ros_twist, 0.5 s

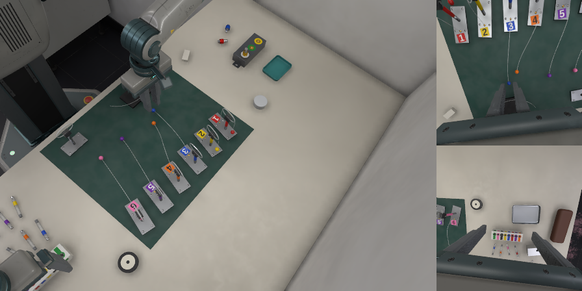R 669 -272 149, 0 0 -100, 0 -100 0, 128. L 443 207 43, -1 0 -100, 3 -100 0, 21. Camera 880 -82 869, -23 36 -90, 72 69 9

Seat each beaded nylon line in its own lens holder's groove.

right_twist: {linear: {x: 0.000, y: 0.000, z: 0.000}, angular: {x: 0.00, y: 0.00, z: 0.00}}
right_gripper: {position: 0.128}
left_twist: {linear: {x: 0.003, y: 0.002, z: -0.051}, angular: {x: 0.00, y: 0.00, z: 0.00}}
left_gripper: {position: 0.021}
